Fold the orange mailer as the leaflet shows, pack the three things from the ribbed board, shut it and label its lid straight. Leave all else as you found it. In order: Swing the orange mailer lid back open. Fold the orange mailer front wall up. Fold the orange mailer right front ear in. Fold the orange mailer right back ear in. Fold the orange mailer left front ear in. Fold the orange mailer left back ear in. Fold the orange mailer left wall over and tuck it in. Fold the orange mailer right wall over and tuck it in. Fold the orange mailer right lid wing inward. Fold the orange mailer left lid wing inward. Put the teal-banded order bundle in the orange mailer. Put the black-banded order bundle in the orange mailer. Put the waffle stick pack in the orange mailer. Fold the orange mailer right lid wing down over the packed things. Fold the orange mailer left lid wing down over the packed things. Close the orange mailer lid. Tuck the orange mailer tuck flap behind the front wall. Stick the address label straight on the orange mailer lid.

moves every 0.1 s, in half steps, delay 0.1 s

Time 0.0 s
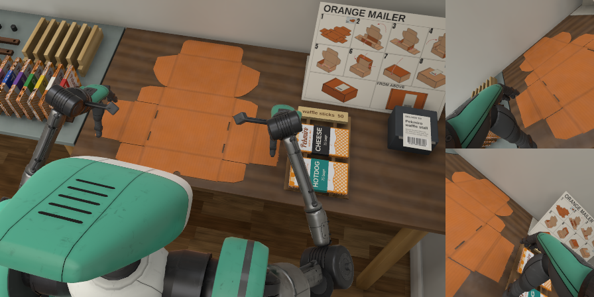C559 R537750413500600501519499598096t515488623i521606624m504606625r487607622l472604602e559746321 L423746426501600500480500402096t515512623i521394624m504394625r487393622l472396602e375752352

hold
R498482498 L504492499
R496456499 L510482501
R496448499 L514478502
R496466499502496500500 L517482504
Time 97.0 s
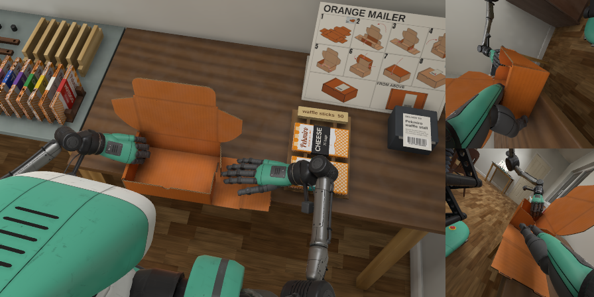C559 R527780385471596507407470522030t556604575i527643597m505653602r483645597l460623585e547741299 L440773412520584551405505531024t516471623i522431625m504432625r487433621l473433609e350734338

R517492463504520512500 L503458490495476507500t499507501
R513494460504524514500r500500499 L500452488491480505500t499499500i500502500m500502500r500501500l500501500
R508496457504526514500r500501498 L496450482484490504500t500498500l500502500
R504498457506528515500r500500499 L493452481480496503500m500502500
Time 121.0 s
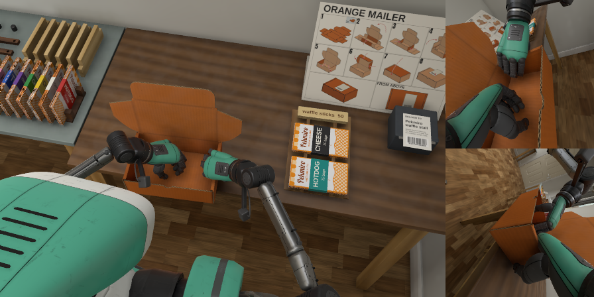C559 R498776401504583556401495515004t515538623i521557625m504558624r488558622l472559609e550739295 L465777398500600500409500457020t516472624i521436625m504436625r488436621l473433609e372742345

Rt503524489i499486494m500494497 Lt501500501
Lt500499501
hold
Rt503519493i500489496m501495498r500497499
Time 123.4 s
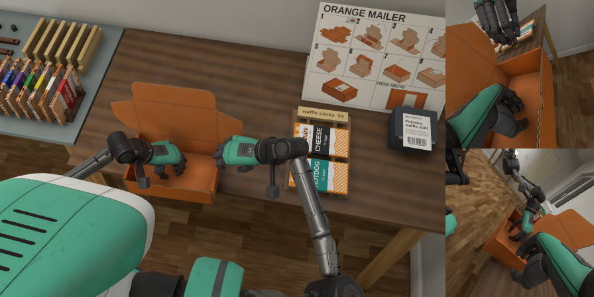C559 R511751390483596520404479519028t515525624i521569625m504569625r487569622l472571610e558729300 L465777398500600500409500458019t515471625i521436625m504436625r488436621l473433609e372742345

R566490526483510524500
R551494538483510522500t500501501i500499501m500497500r500497500l500497500
R537500568483508522500t500504501i500496501m500495500r500495500l500495500 Lt497494499
R525504596485508522500t500504500i500495500
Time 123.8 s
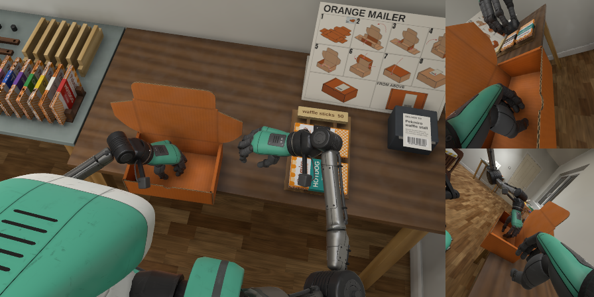C559 R523749395467594510410466528027t515526624i521568626m504567626r487568622l472569610e555728309 L465777398500600500409500458019t515471625i521436625m504436625r488436621l473433609e372742345

R516506605486506518500t500505499
R510506595490506513500t501510497i500494498m500497499
R488504562493504509500t500501500i500499500m500499500
R467504528497502506500i500501500m500501500
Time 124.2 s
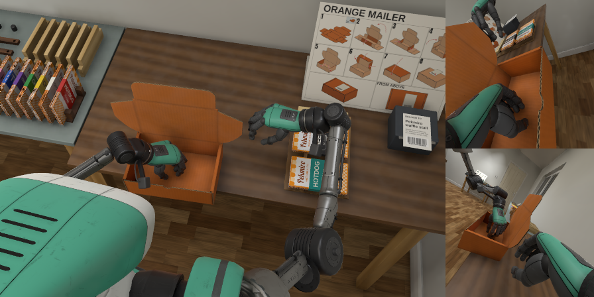C559 R525749414454589504417456535013t516534623i521561625m504563625r487564622l472566610e545721329 L465777398500600500409500458019t515471625i521436625m504436625r488436621l473433609e372742345

R455504512m500501500
R456506506501502504500 Lt497493498
R467506482505508505500
R480504458509514505500t500499500
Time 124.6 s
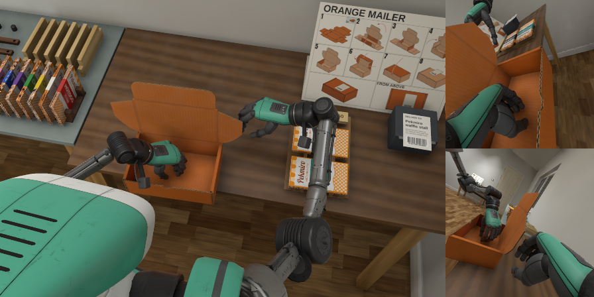C559 R516749416451587504419454536018t515531624i521563625m504564625r487564622l472566610e544726326 L465777398500600500409500458019t515471624i521436625m504436625r488436621l473433609e372742345

R488502453513518504500
R485502464513518504500e526536418 Lt498494499
R482500474510520503500e519528427
R477498477510522503500i500501501e511526430 Lt500498500
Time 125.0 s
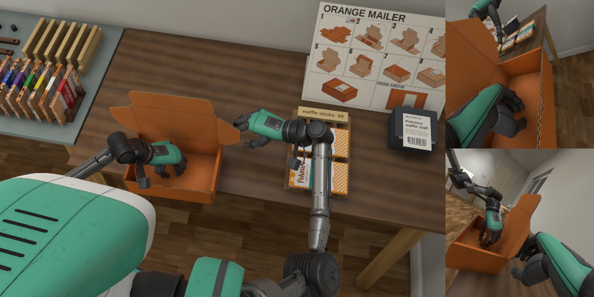C559 R513749407451585518425448542018t515530624i521562625m504564625r487564622l472566610e550734308 L466777398501600501409501458014t513466623i521438625m504437625r488436621l473433609e372743345

R466496474512526502500 Li500497501
R458494471512526502500i501504501 Lt501500501m500499501
R453492478508520503500 Lt501501501i500496501
R454492488504514501500i501505501 Lt501502501
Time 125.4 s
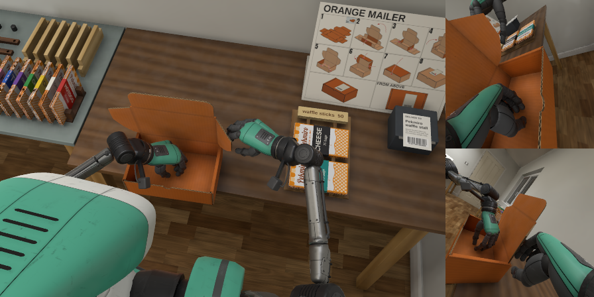C559 R507748402455583533435444550018t515530624i521561625m504563625r487564622l472566610e550739294 L466777398501600501409501458013t513465623i521438625m504437625r488436621l473433609e372742345

R461496495498512498500 Lt502504501i500496501
R470500500496514497500i501505501 Lt502505501
R474500503495518495500 Lt503506502i500495502
R474500505495520493500 Lt503506502m500499501
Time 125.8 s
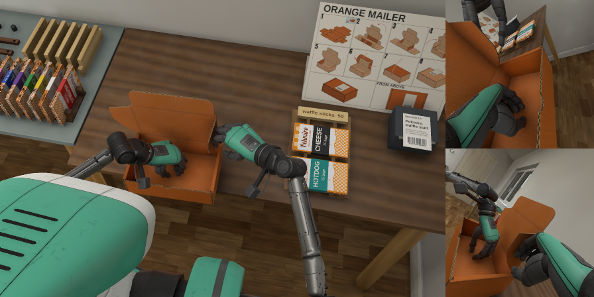C559 R500747401459583537440445557019t515530624i521564626m504563625r487564622l472566610e551739291 L466777398501600501409501458013t513466623i521438625m504437625r488436621l473433609e372742345

R473502508495522495500 Lt503507502
R471502510495522495500m500502501 Lt504508502
R469504512496524497500i499499500m501503501 Lt504509502i500493502
R472502516496524497500i499498499m501504501 Li500492501m499498500
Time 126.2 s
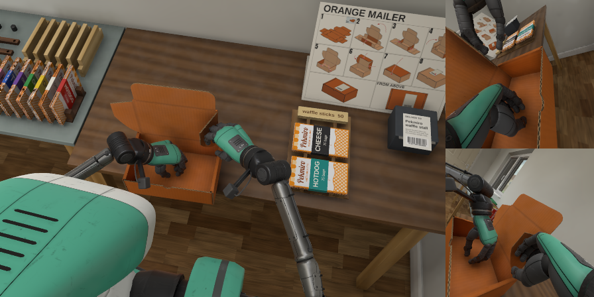C559 R495746402468586540448449568019t515530624i522567626m504561624r487564622l472566610e549740291 L466777398501600501409501458013t513466624i521439625m504437625r488436621l473433609e372742345

R481502513i499497499 Lt505510502
R493502509498506498500i500498500m500505502 Lt505511502
Lt505512502i499493501
Lt505513503
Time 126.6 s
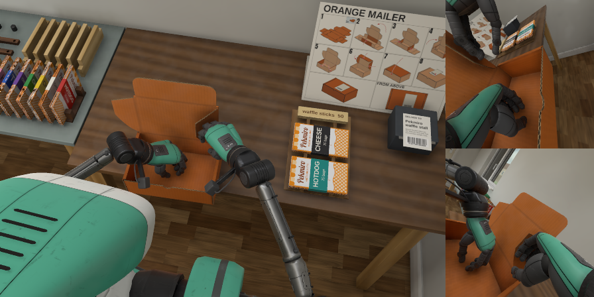C559 R492746403473587542454450573019t515530624i521564625m504563625r487564622l472566610e547742292 L466777398501600501409501458015t514466623i521437625m503436625r488436621l473433609e372742345

R504502501500498498500 L496522497m501499501
R530502486496492497500 Lt504512502
R563500472491486495500 Li500497501m500501500
R583502471487484490500 Li501499501
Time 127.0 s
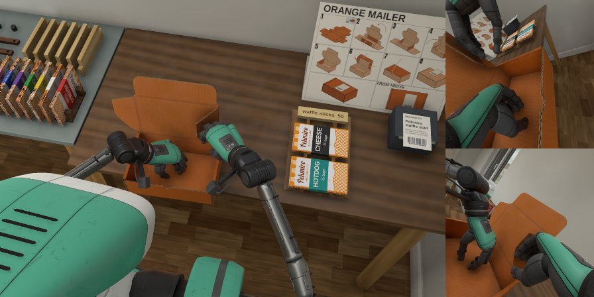C559 R496747401473588539451452573020t515530624i521563626m504565626r487564622l472566610e552738289 L466777398501600501409501458022t517471624i520432626m504435626r488436621l473433609e372742345

R582504477480488486500m499500500 Li501500501
R548506466478496485500m500498499 L496520497t501506502i501500501
R507508445480502484500 L495514495t500504501i501501500
R480514424482506484500m500498499 L495502495t499502501
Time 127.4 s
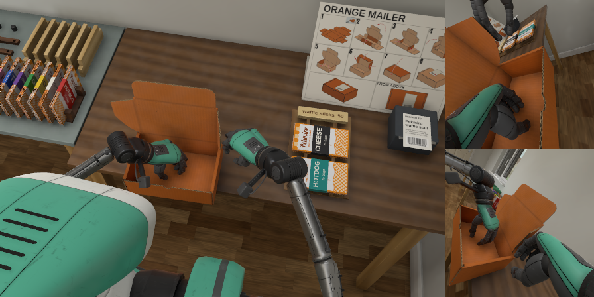C559 R509748393479594526442467575019t515530624i521563626m504565626r487564622l472566610e560730285 L466777399501600501409501458026t518476625i521433626m504436626r488436621l473433609e372742345

R467514418480508484500 L495484495t498500501i500502500
R447514434478506483500 L491442493t498499500i500503500
R426512459475504481500 L485404492t498495499i500502499
R412510491480500486500 L468396490t499494499i500502499
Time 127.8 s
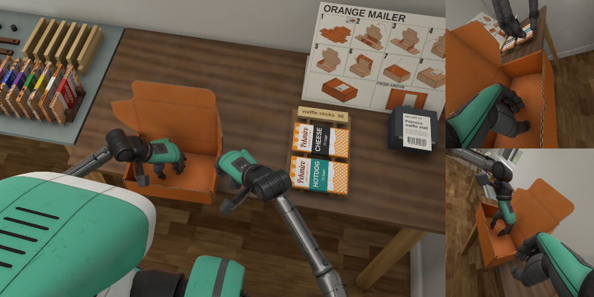C559 R500751378491599512443485581019t515530624i521563626m504564625r487564622l472566610e561729285 L465769397500600501409500458025t516475626i521435626m504436626r488436621l473433609e371740347

R407510514487498492500 L454408488t499496499
R419510527491496495500 L438432490501500496500
R433506529496494497500 L427458495503500492500
R447506529497494496500 L419478500506500485500
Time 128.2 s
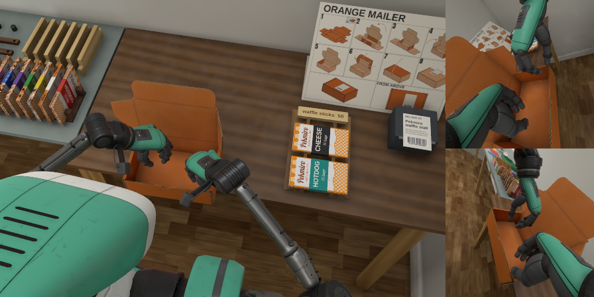C559 R483753381498600503442496581019t515530624i521563626m504564625r487564622l472566610e550737302 L454752395502600502409503458019t515470625i521437625m504436626r488436621l473433609e360736346

R457506528497494496500 L420486502506502483500
R465508527498496498500 L424492508506506485500
R471508526498496500500 L433496513507510489500
R477508525498496500500 L440498516505514489500
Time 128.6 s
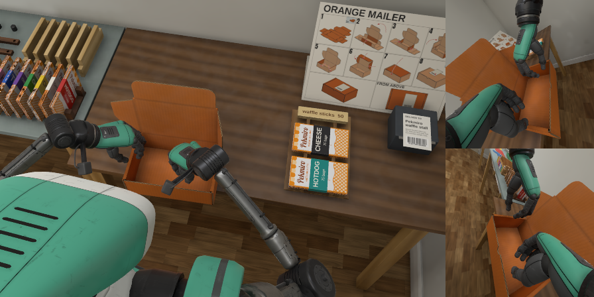C559 R474754386500600501439499579019t515530624i521563626m504564625r487564622l472566610e543738311 L439749396514599506409515461019t515470625i521437625m504436626r488436621l473433609e345731336

R481508525500494500500 L442500520503520490500
R487508522500494500500 L447500525501524492500
R490508519500496500500 L455500526501526492500
R498506512 L474498518501518494500
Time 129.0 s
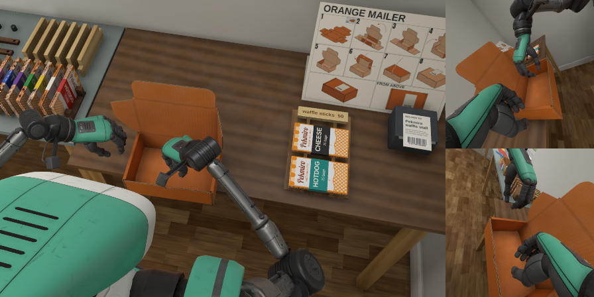C559 R471756391500600500435500576019t515530624i521563626m504564625r487564622l472566610e540738315 L428749401522597506406522475019t515470625i521437625m504436626r488436621l473433609e341728333

L491500505
hold
L500500500500500502500
L500500500
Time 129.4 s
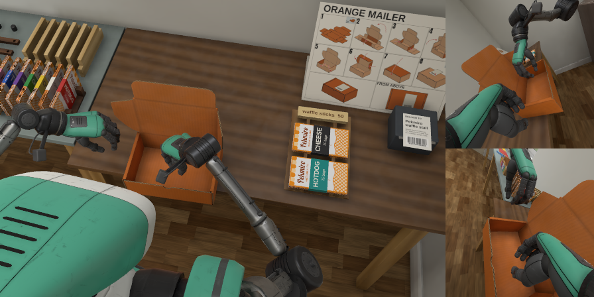C559 R471757392500600500435500576019t515530624i521563626m504564625r487564622l472566610e539738315 L425749402524597505405525481019t515470625i521437625m504436626r488436621l473433609e341728334

hold
hold
R500498498
hold
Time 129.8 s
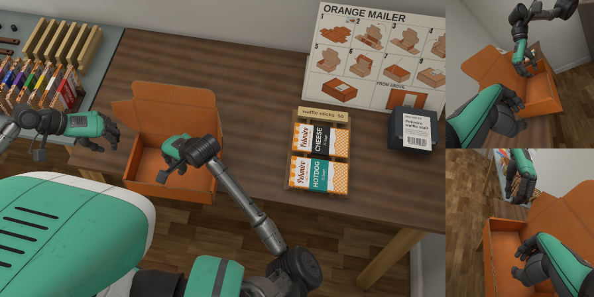C559 R471757392500600500435500576019t515530624i521563626m504564625r487564622l472566610e540738315 L425749403524597505405524481019t515470625i521437625m504436626r488436621l473433609e341728334

hold
hold
R499518508 L483500506501506496500
R498538518500498500500 L465500513501514492500
R497554521 L456502520501518492500
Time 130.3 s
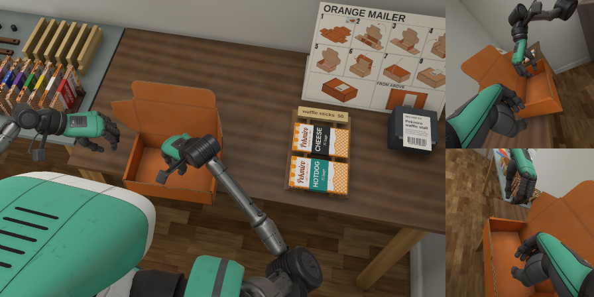C559 R471759393500600500435500576019t515530624i521563626m504564625r487564622l472566610e539739315 L423749403525597505405526484019t515470625i521437625m504436626r488436621l473433609e341728333

R498562516 L459502528501520492500
R498574512 L462502537501522490500
R497578510 L468502549499522490500
R499556506 L484502563495512491500
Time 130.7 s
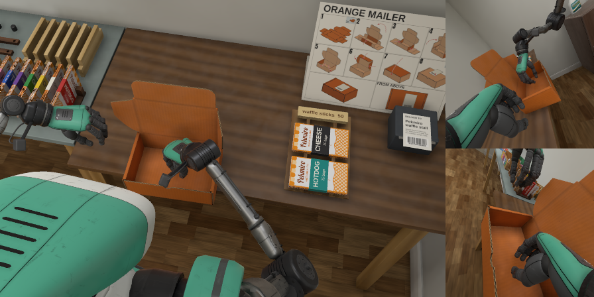C559 R470773397500600499435500576019t515530624i521563626m504564625r487564622l472566610e536742313 L415749410533594501406533498019t515470625i521437625m504436626r488436621l473433609e345728339

R501530504 L502500574491502491500
R502518502 L510502579487496492500
R504522501i500502500 L513504583483496492500
Ri500503500 L511506571483496492500
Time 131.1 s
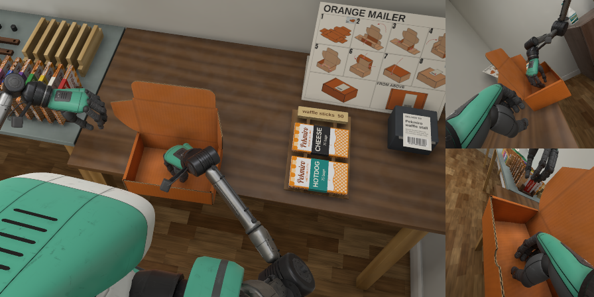C559 R470777398499600500435499576018t515529624i521562625m504563625r487564622l472566610e536742313 L416749424540592493408539498019t515470625i521437625m504436626r488436621l473433609e358726353

R504524499 L513504551485496494500
Rt499502500i500500501 L521504525491496495500
Rt499507499i500497500m500499500 L537504507495496495500
Rt500512497i500494499m500497499 L546504498
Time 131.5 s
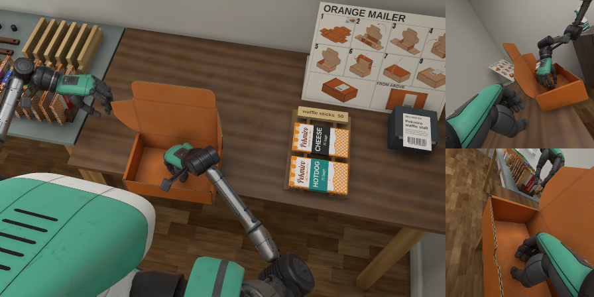C559 R470777398499600500435499576019t516529624i521562625m504563625r487564622l472566610e536742313 L420749433544589486410544492019t515470625i521437625m504436626r488436621l473433609e366724359

Rt500513497 L543502492499498496500
Rt500511498i500496499 L525500473503492494500
Rt499493502i500504501m500503501 L506500451507486491500
Ri500506502 L497498448511482492500
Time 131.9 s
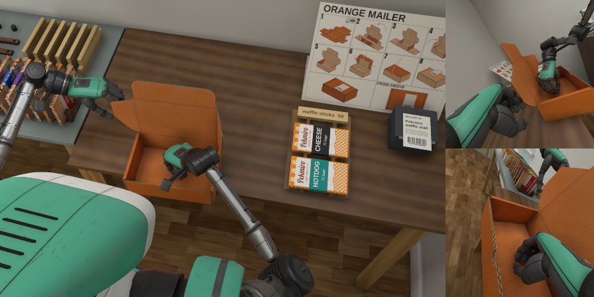C559 R469777399498600501435498576004t516540622i521558624m504560624r487564622l472566610e535743313 L427749429548587488412547489019t515470625i521437625m504436626r488436621l473433609e362731352

Rt499489503i500507502m500505502 L503496459511482494500
Rt499488503i500507502 L510496470511480494500
Rt499487503i500508502m500504502 L514496472509476495500i500499500e464516440
Rt499486503m500504502 L522496467511474494500i500497501
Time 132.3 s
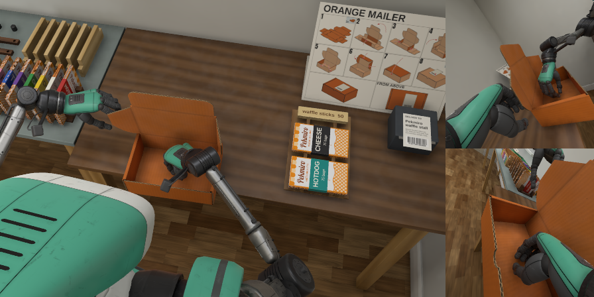C559 R469777398498600501435498576010t516537623i521560624m504562624r487564622l472566610e536742313 L428749421552585503417552480018t515470625i521439625m504436626r488436621l473433609e353736339

Rt499486503i500508502m500505502 L531492462511474494500i500496501
Rt499486503i500508502 L538490465507480495500
Rt499486503i500507502m500504502 L541488472502486498500i501496501
R506524497 L536492483500488502500i501495501
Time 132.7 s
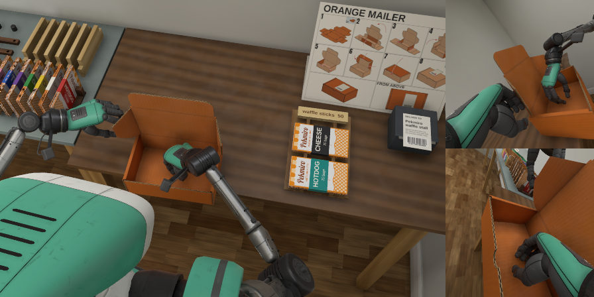C559 R469777398499600501435499576018t514532624i521564625m504565625r487564622l472566610e536742313 L433747414554583517423556470018t515470625i520439625m504436626r488436621l473433609e349738329

Rt500488502 L531496490499486506500
L528500494497482506500i501495501
Ri500503501m500501501 L526500497497480508500
Ri500502501 L528500498497480508500
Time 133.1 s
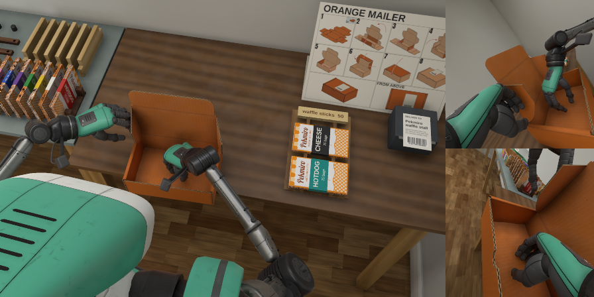C559 R469777398499600501435499576025t513526625i521566626m504565626r487564622l472566610e535742313 L439746411548585522425553460019t515470625i521436626m503437625r488436621l473433609e348738328

Rt502496501 L531500502497478506500i501497500m501499500
Rt502498501i500501500m499500500 L535502506497476504500m501498500
Rt503500501 L533502506497476504500i500499500e531522506
Rt503501501 L523502507i499502500m500496501
